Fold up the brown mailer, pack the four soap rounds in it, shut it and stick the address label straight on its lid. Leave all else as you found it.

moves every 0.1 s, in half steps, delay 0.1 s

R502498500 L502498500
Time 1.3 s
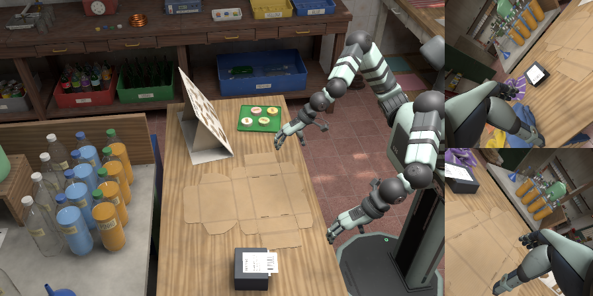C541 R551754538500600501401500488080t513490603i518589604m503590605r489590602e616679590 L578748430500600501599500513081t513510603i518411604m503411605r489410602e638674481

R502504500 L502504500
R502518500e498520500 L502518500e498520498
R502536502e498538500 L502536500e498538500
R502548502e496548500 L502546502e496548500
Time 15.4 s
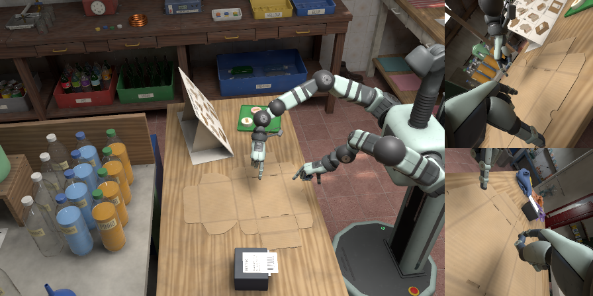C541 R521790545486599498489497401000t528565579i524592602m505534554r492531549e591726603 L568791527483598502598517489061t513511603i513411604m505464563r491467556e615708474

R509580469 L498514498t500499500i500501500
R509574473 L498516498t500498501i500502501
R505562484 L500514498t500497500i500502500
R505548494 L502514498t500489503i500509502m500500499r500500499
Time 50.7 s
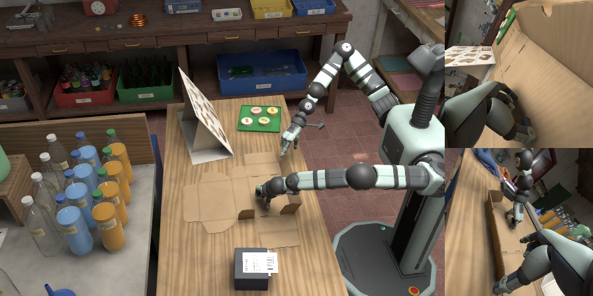C541 R555791570487598487432481429059t513490603i513588604m505537563r492534556e617715643 L526813520486599493533498405024t513486590i514436590m505463563r491466555e598737477

R496520498500504500500t500504501
R494520497t500504501i500495501 Li497485505
R494520497500502500500t500503501i500496501 Lt501502501
R494520497498502500500t500514502i500487502m500500498r500500498 Lt502502501
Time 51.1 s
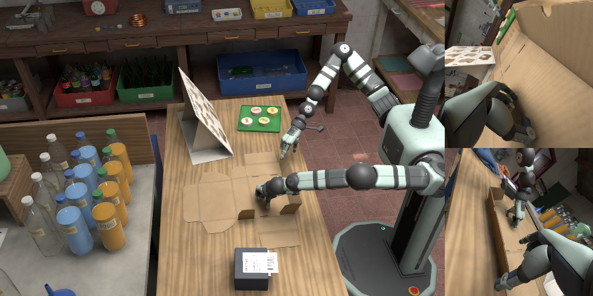C541 R555794570487598487431481430053t513494605i513584605m505537563r492534556e615717642 L526813520486599493532498405025t513487590i514435590m505463563r491466555e598737477

R496520498498502500500t500501500i500500499m501500500r500499500
R494518497500504500500t500501497i500499496r500500501
R496520498t500497496i500501494m500500501r500500501
R496520498500502500500t500502494i500498493
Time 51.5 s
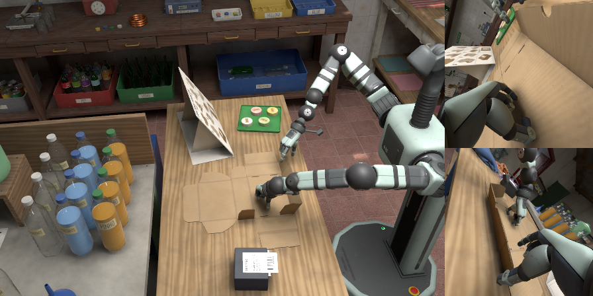C541 R555798570486598486429481432045t513500605i513578605m506537562r492533555e613718641 L526813520487599493532497405025t513487591i514435590m505463563r491466555e598737477

R494518497t500503494i500497494 Lt502502500
R494518497500502500500t500504494i500496494
R494520497500504500500t500505493i500496494
R496520498t500505493i500496494 Lt503502501
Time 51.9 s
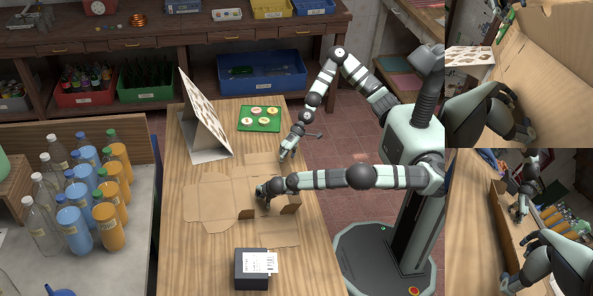C541 R554802569486598487429480433039t513503598i513574597m505537563r492534556e611720641 L526813520487599493532497405026t514487590i514435590m505463563r491466555e598737477

R496520498498502500500t500505495i500496497 Li498486506
R496518498498502500500t500504497i500495499
R494520497500502500500t500504499i500499500 Lt504502500
R486514497500498500500t500509498i501492497m500500498r500500498 Lt503502500
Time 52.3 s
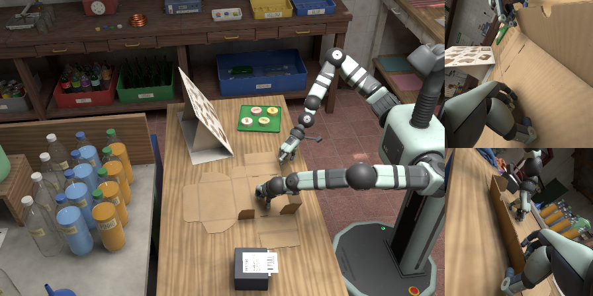C541 R554806569485598486427480434030t513509591i513568592m505537563r492534556e609722640 L526813520487599493532497405026t514487591i514435590m505463563r491466555e598737477

R460498498500488500500t501519495i503482493m500500497 Lt503501500
R438482494500476500500t500499500i500500501m500500499r500500499 Li497487506
R434474478500468500500t501494501i499506503m500500502r500500501
R444472457500464500500t500490502m500500502
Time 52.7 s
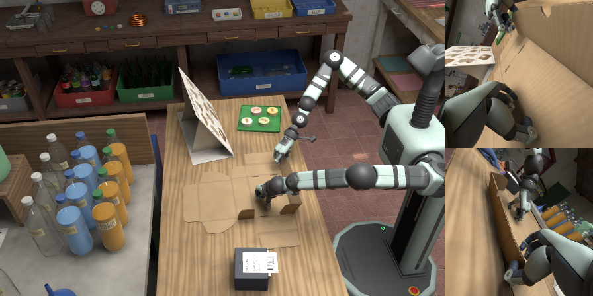C541 R547805568487598485433480428012t514521589i515556588m505537560r492534554e606723638 L526813520486599493532497405026t515488590i514435590m505463563r491466555e598737477

R460474436500462500500t499495500
R476482433500468500500 Lt502500500
R488492459500482500500
R495498486t500501499
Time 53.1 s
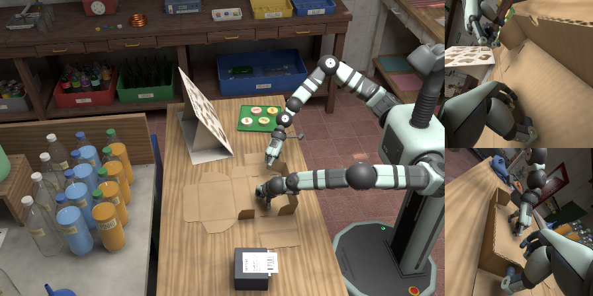C541 R538800557491598482454480413028t513510591i513565592m505537562r492534555e599724627 L526813520487599493532497405026t515488590i514435590m505463563r491466555e598737477

hold
Rt501502499 Lt502500500
R498502500500500500500
Rt501502500
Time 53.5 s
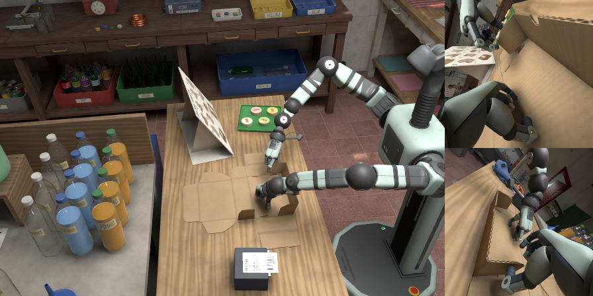C541 R538800555491598482456480412027t513511590i513565592m505537562r492534555e598724626 L526813520486599493532497405026t515488590i514435590m505463563r491466555e598737477

Lt502499500
hold
R499504490500496500500t501501499
R506506462500484500500t500501499
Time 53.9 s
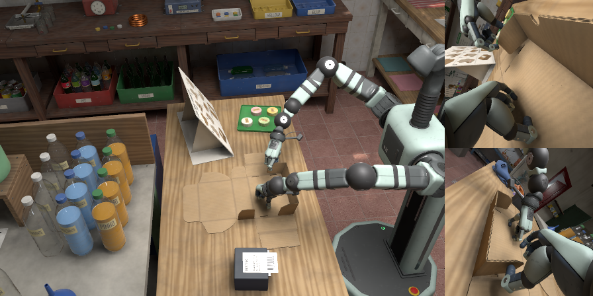C541 R538799555491598482456480412026t514512590i513565592m505537562r492534555e598724626 L526813520486599493532497405025t516487590i514435590m505463563r491466555e598737477

R518510437500474500500t500501499e479514468
R534518433500472500500
R541522446498478500500 Lt500501500
R527514470498488500500
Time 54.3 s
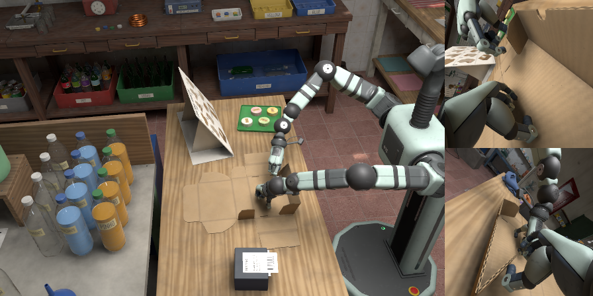C541 R542801545494598481471480407025t514514590i513565592m505537562r492534555e595726620 L526813520487599493532498405025t516487590i513435590m505463563r491466555e598737477

R502502498t501500500
R474490524500500500500 Li498488506
R458484544t502499500
R464488561
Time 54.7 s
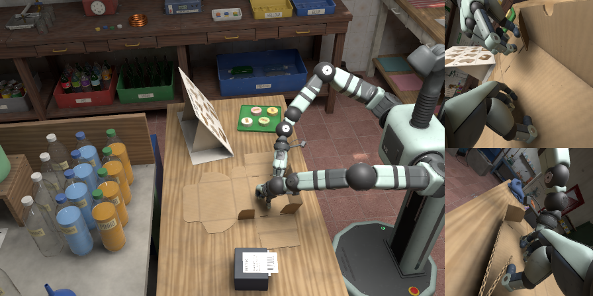C541 R544802543495598480476479405024t515514590i513565592m505537562r492534555e594727620 L526813520486599493532498405025t516487590i514435590m505463563r491466555e598737477

R477496570t499499501
R494504568
R509496557
R527462535t499500500
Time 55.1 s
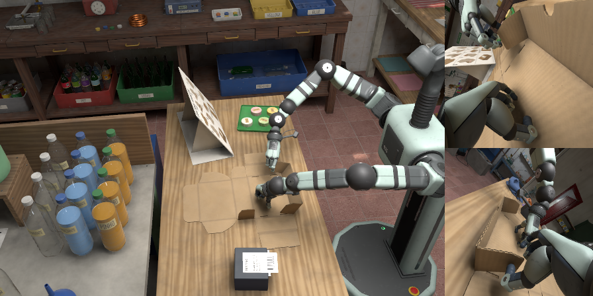C541 R539800557495598479476479405025t515513590i513565592m505537562r492534555e597727626 L526813520486599493532498405025t516487590i514436590m505463563r491466555e598737476

R528436521502500502500t499500500
R498446518503502506500
R460470524505504509500
R425494529507506511500
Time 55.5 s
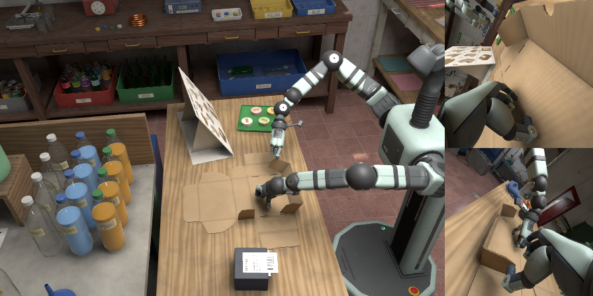C541 R543790563492598480475479405025t513513591i513565592m505537562r492534555e604720632 L526813520486599493532498405025t516487590i514435590m505463563r491466555e598737477

R407510531509506513500
R403520529507506515500 Lt501501501
R405528523507508515500 Li497487506
R408540514507508515500
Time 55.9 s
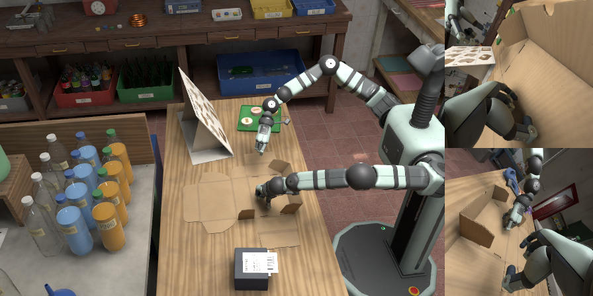C541 R525791570482597486473481405025t513513591i513565592m505537562r492534555e599724627 L526813520486599493532498405025t516487590i514436590m505463563r491466555e598737477

R413554504505508514500
R420566497505508513500 Lt500501500
R432570494503506510500 Lt499501500
R456570494501504508500
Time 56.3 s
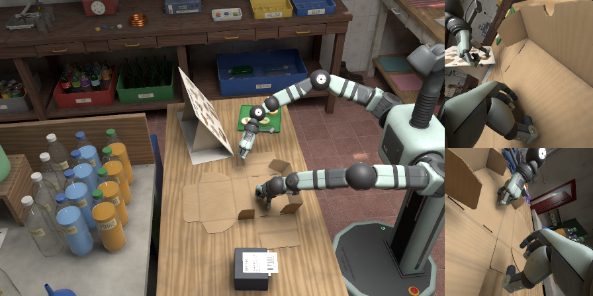C541 R506801572472596491470483406025t513513591i513565592m505537562r492534555e589737617 L526813520487599493532497405025t516487590i514436590m505463563r491466555e598737477

R476562498
R490534499502502502500
R496512500
Lt500501501
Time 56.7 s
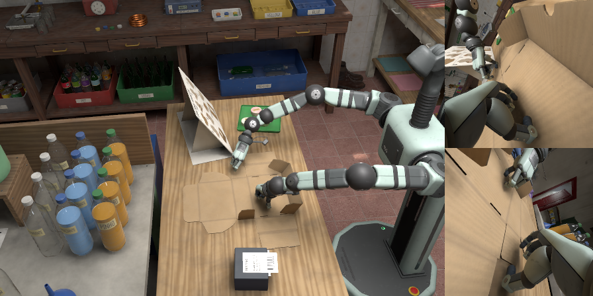C541 R500813571469595493469482407025t513513591i513565592m505537562r492534555e586749612 L526813520486599493532498405025t516487590i514436590m505463563r491466555e598737476

R500504500500500500500
Lt500501500
hold
hold
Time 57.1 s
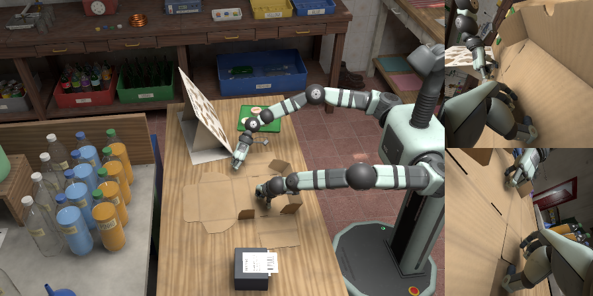C541 R500813571468595493469483407025t513513591i513565592m505537562r492534555e586749612 L526813520487599493532497405025t516487590i514436590m505463563r491466555e598737477

hold
R494502499 Li497486505
R494504499
R496506500
hold
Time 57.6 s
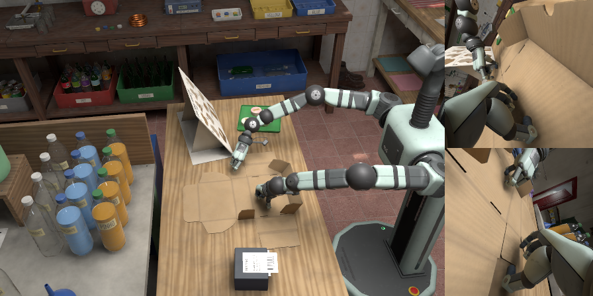C541 R500813571468595493469483407025t513513591i513565592m505537562r492534555e586749612 L526813520486599493532498405025t516487590i514435590m505463563r491466555e598737476

Lt501501501i498486506
hold
Lt501501500
R498504500
R498506500
R498506500
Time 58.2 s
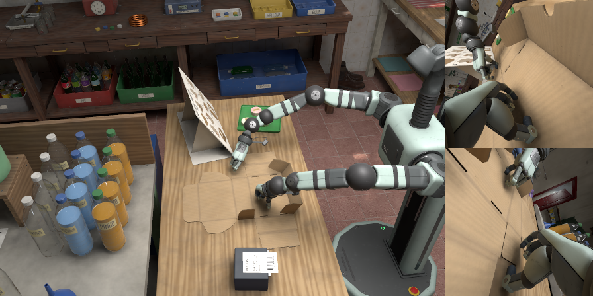C541 R500813571468595493469483407025t513513591i513565592m505537562r492534555e586750612 L526813520486599493532498405025t516487590i514435590m505463563r491466555e598737477

R498506500
R498508500
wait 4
R501508494
R503506484
R504506478 Lt502502501
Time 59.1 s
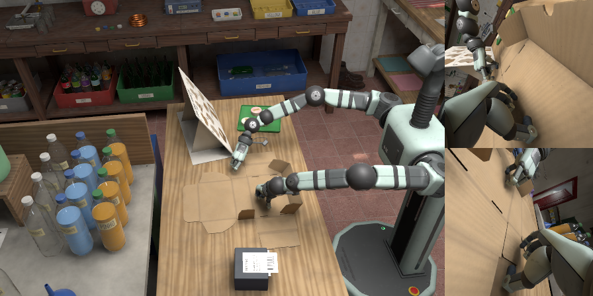C541 R500814571468595493469483407025t513513590i513565592m505537562r492534555e586750612 L526813520486599493532498405025t516487590i514435590m505463563r491466555e598737476

R502506482
R501506486 Lt502502500
R501506486t502501500
R501506486t503502500 Lt501501500
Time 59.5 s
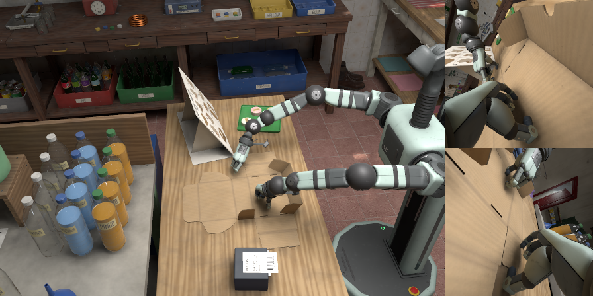C541 R501813569468595493468483407026t511512591i513565592m505537562r492534555e586749611 L526813520486599493532497405025t516487590i514436590m505463563r491466555e598737477

R501506486t504502500
R499506484
Rt505503499
R501508484t506504499
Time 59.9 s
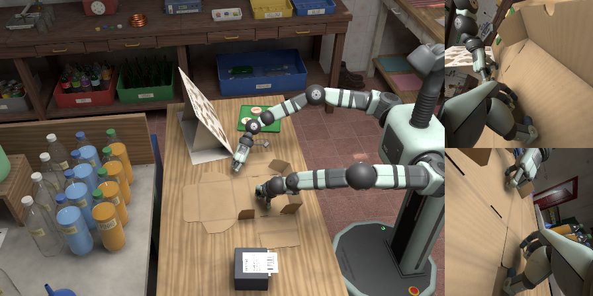C541 R501813568468595494468483407027t511511591i513565592m505537562r492534555e586748611 L526813520486599493532497405026t516488590i514436590m505463563r491466555e598737477

Rt506505499 Li497485505
hold
Rt507506498
R501508484498500498500 Lt501500500
Rt507506498
Rt507506498
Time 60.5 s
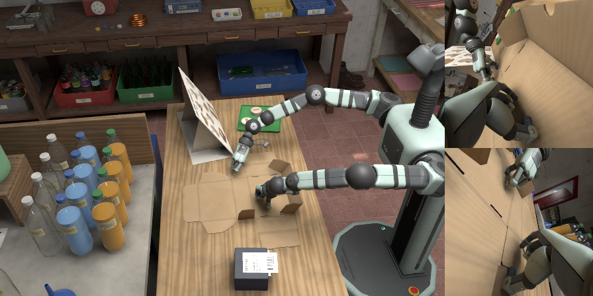C541 R500813569468595494468483407026t512512591i513565592m505537562r492534555e586749611 L526813520486599492532497405026t516488590i514436590m505463563r491466555e598737477

R504504480t507506498 Li497485505
R504500480498498498500t508506497
R506494480t508506497
R506488480
R504482478498498500500 Li497484505
R504480476
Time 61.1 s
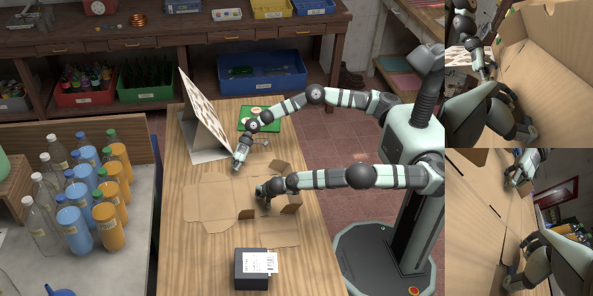C541 R500812569469595494468483407025t512513591i513565592m505537562r492534555e586747611 L526813520487599492532497405025t516487590i514436590m505463563r491466555e598737476

R504478474t507505496
R507480472
R507482471t506504496
R505488468498498498500
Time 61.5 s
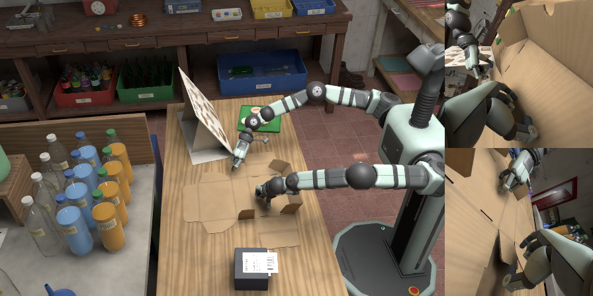C541 R500807568468595493469483407024t513514590i513565592m505537562r492534555e586744611 L526813520487599492532497405025t516487590i514436590m505463563r491466555e598737476

R505490468
R505494468 L504538496
R505500472t506500499
R504508478t506498500
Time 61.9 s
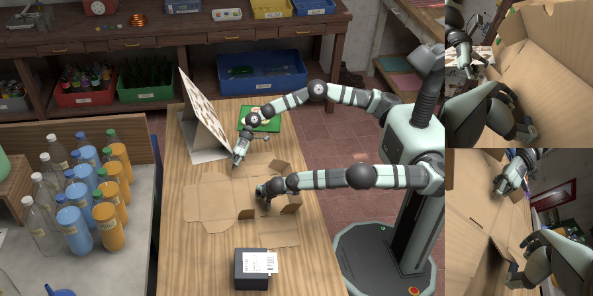C541 R501802565468595493469483406021t513517588i513565592m505537562r492534555e587741610 L526813520486599493532497405025t516487590i514435590m505463563r491466555e598737476

hold
Rt505496501 Li497486505
hold
Rt505497501
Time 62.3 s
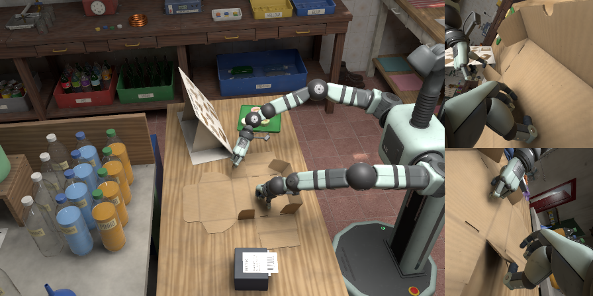C541 R501801564468595493469483406022t513516589i513565592m505537562r492534555e587741609 L526813520486599493532497405025t516487590i514435589m505463563r491466555e598737476

Rt506498500
R505514494t506498500
R502518516 Li497486506
R499524536
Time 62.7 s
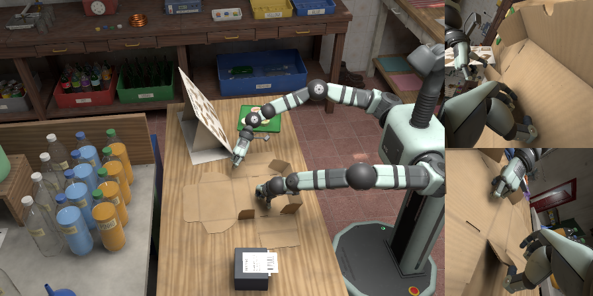C541 R501801564469595493469483406025t513513590i513565592m505537562r492534555e587741610 L526813520486599493532497405025t516487590i514435589m505463563r491466555e598737476

R497540534500502498500t501500500
R498552516t497500500 Lt501502501i497487506
R498552496t496501500
R498536482 Li498487506
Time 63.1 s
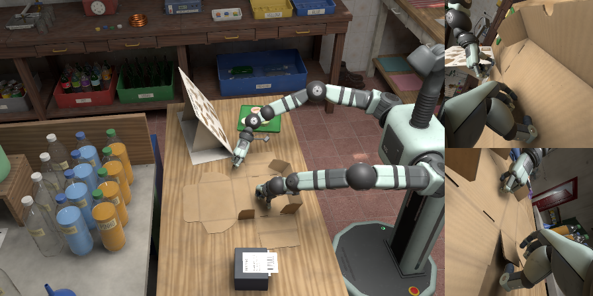C541 R501809570470595493469483406026t517512590i513565592m505537562r492534555e586745612 L526813520486599493532498405025t516487590i514435590m505463563r491466555e598737476

R501518472
R503504468t499500500i500500499 Lt500502500
R501488472t500500501
R500474476
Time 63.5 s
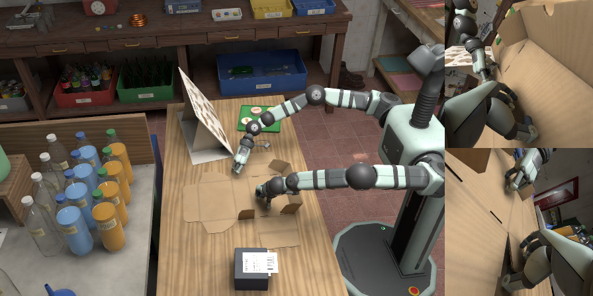C541 R502813565470595493469483406025t514513590i513565592m505537562r492534555e586747609 L526813520487599493532497405025t516487590i514435590m505463563r491466555e598737477

R501466472t501500500
R501464466
R502468456t501501499
R503470448
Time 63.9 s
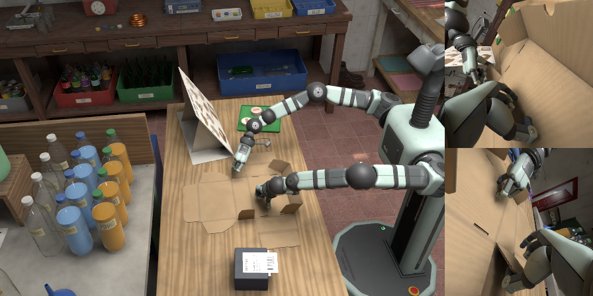C541 R502806560470595493469483406026t513512591i513565591m505537562r492534555e586743607 L526813520486599493532497405026t516488590i514436590m505463563r491466555e598737477

R506478440
R504490434t500501500
R504508434 Lt501501500
R504522438
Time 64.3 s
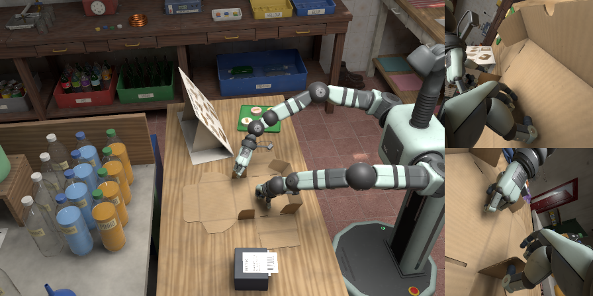C541 R503801548470595493469483406025t514513590i513565591m505537562r492534555e586739601 L526813520486599493532497405025t516488590i514436590m505463563r491466555e598737477

R505536448
R504540460
R500528480
R496504500 Lt502501500
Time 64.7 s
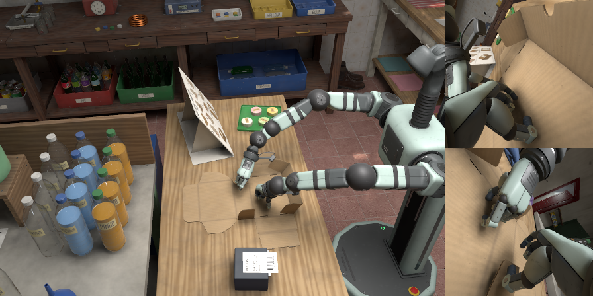C541 R505807537470595493469483406025t513513590i513565591m505537562r492534555e585744593 L526813520486599493532498405025t516487590i514435590m505463563r491466555e598737477

R495478528
R493460554
R489466571
R491482570502496502500
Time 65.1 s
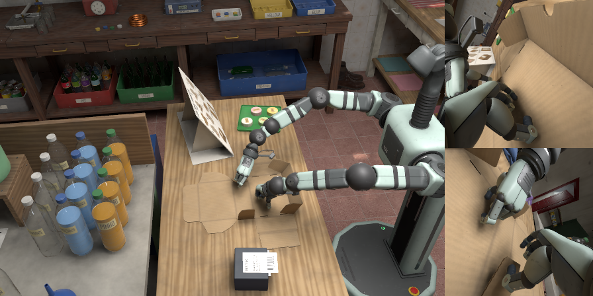C541 R504804542469595493469483407025t513513590i513565591m505537562r492534555e586741597 L526813520486599493532498405025t516487590i514435590m505463563r491466555e598737477

R499484550507488509500
R507476529515480513500
R512470519518474518500
R512472517518474520500e511466513
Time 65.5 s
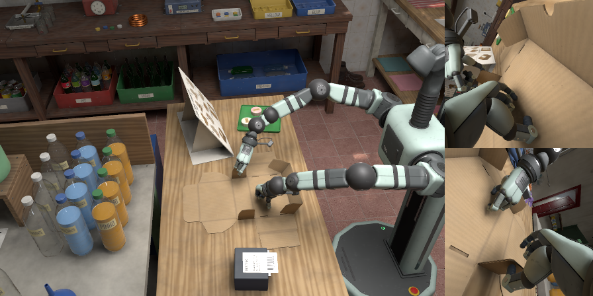C541 R504798553464593496477487403025t513513590i513565591m505537562r492534555e587735603 L526813520486599493532498405025t516487590i514435590m505463563r491466555e598737476

R510474519518474520500e513468513
R508476517517476516500
R505486511511486509500
hold
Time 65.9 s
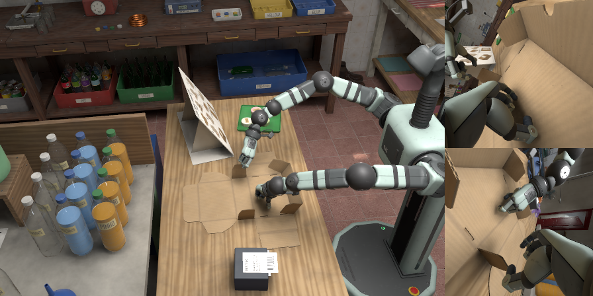C541 R506792557452588500497498400025t513513590i513565591m505537562r492534555e590728606 L526813520486599493532498405025t516487590i514435590m505463563r491466555e598737477

hold
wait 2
Rt500499500i500500501
Rt500498504i500503506m500500505r500500502
Rt501492511i501511512m499504520r500498513
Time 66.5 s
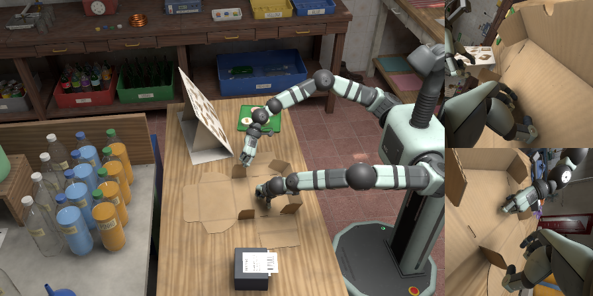C541 R507791557451587500499500400025t513513590i513566592m505537562r492534555e591727606 L526813520486599493532498405025t516487590i514435590m505463563r491466555e598737477

Rt500484513i502519512m498523537r499508534
Rt500480509i504516507m499543537r498541544
Ri502511501m499548522r498553532
Rt499493500i503504500m500530507
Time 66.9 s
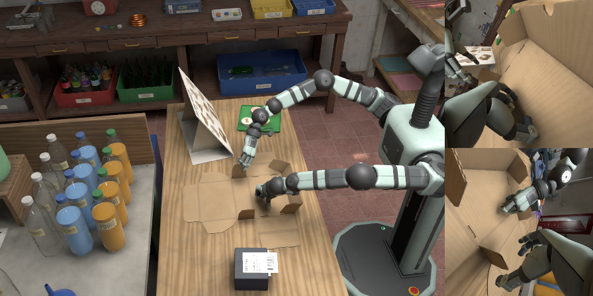C541 R507791557451587500499500400068t514495604i516586605m504566604r490554599e590727605 L526813520486599493532498405025t516487590i514435590m505463563r491466555e598737477

Rt499496499m500516499r500523500
Rr500511499
Ri500501500m500503499r500506499
Rt500502501i500498501m500499500r500500499
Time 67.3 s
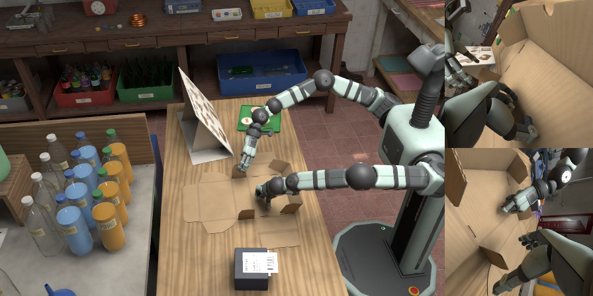C541 R507791557451587500499500400080t513490603i518589604m504589605r490589603e590727605 L526813520486599493532498405025t516487590i514435590m505463563r491466555e598737477

R498508500t500504501i500496501m500499500
R496514500t500510502i500492502m500497500r500496500 Li497487506
R496516502t500502501i500499501
R496514502t500503500i500498500m500495500r500496500
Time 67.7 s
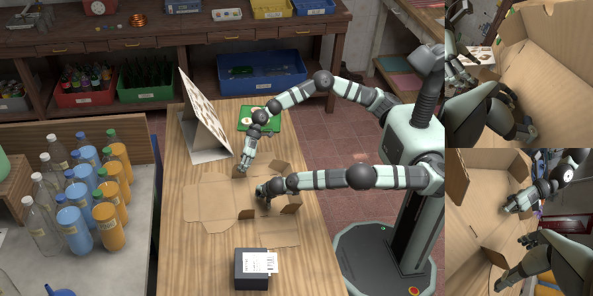C541 R507793557451587500499500400077t513495605i518583606m504587605r490586602e590728605 L526813520486599493532498405025t516487590i514435590m505463563r491466555e598737477

R498514502m500495500r500497500
R498516502i500496500m500495500r500496500
R498516502m500496500r500496500
R496516502500500502500t500502501i500496500m500495500r500495500
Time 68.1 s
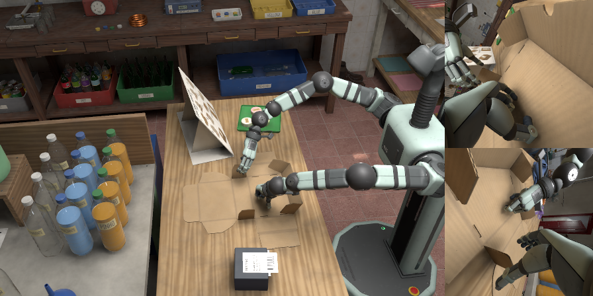C541 R506796558451587500499500400072t513496604i518581606m504582605r490582602e590729605 L526813520486599493532498405025t516487590i514435590m505463563r491466555e598737477

R496516502t500503500
R496516502500502500500t500503499i500497500m500495500r500496500
R496514502t500502499i500497500r500497500
R498514500t500502500
